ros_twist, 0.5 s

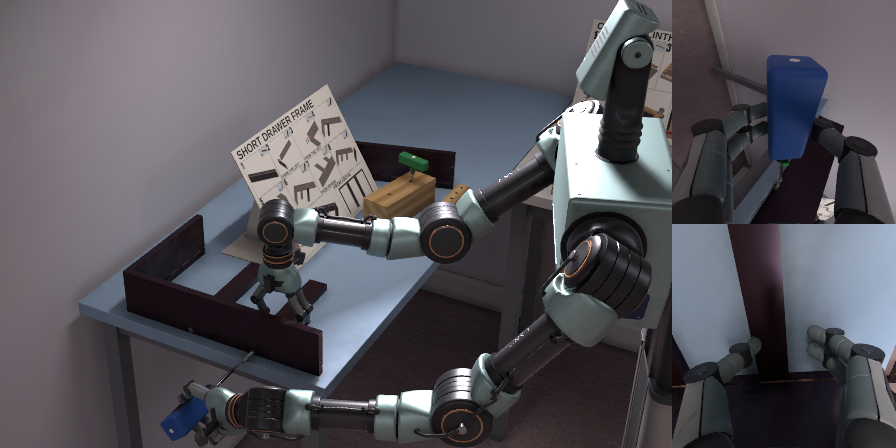R 625 -123 31, -2 -2 -100, -94 34 1, 50, tips 0 -34 145, 12 33 147, -12 34 146. L 734 144 12, 70 -48 -52, 51 -17 84, 35, tips 0 29 146, 12 -23 144, -12 -23 144. Base. Camera 264 1552 1270, 13 -85 -51, -99 -15 0

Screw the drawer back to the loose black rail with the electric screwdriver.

right_twist: {linear: {x: 0.000, y: 0.000, z: 0.000}, angular: {x: 0.00, y: 0.00, z: 0.00}}
right_gripper: {position: 0.054}
right_thumb: {thumb_x: 0.000, thumb_y: 0.000, thumb_z: 0.000}
right_index: {index_x: 0.000, index_y: 0.000, index_z: 0.000}
right_middle: {middle_x: 0.000, middle_y: 0.000, middle_z: 0.000}
left_twist: {linear: {x: -0.003, y: -0.010, z: -0.001}, angular: {x: 0.00, y: 0.00, z: 0.00}}
left_gripper: {position: 0.020}
left_thumb: {thumb_x: 0.000, thumb_y: 0.000, thumb_z: 0.000}
left_index: {index_x: 0.000, index_y: 0.000, index_z: 0.000}
left_middle: {middle_x: 0.000, middle_y: 0.000, middle_z: 0.000}
cmd_vel: {linear: {x: 0.000, y: 0.000}, angular: {z: 0.000}}
